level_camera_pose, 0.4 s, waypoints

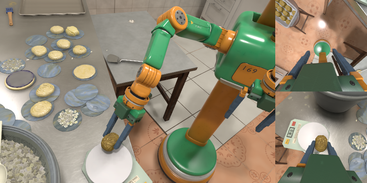R -15 531 286, -36 86 -36, -71 0 71, 40. L 366 432 316, 0 100 0, -89 0 46, 80. Camera 1394, 9 73 68, 99 -12 0
R496633321464586464429500571040 L591608329500600500411500546080

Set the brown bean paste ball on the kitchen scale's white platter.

R500640313466586461426501567040
